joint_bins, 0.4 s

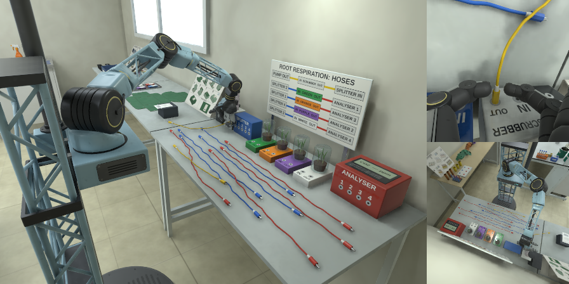R joints -49 74 -46 64 -110 -62 79, 827 462 46, 1 28 -96, -6 96 27, 19, tips 0 -22 157, 30 126 156, 0 20 160, -30 126 156. Torso joints 607. Base. Camera -22 -839 659, 46 78 -43, 86 -51 0

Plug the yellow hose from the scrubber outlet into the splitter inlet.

128 126 127 130 128 127 127 32 128 128 128 128 128 128 128 128 128 128 128 128 128 128 128 128
